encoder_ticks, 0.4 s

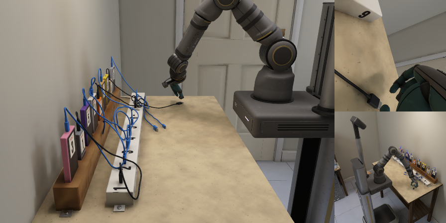R joints 2 37 -22 116 120 -35 -82, 375 -256 850, -33 -13 -93, 31 -95 3, 14, tips 14 21 91, 14 58 92, 6 37 62. Torso joints 564. Base. Camera 473 1068 1243, -3 -94 -33, -100 3 1
2072,2469,1802,3365,3418,1655,1120,14,14,21,91,14,58,92,6,37,62,564,0,0,2048

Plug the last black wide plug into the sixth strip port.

1984,2490,1694,3442,3151,1825,1276,14,14,21,91,14,58,91,5,37,61,565,0,0,2048
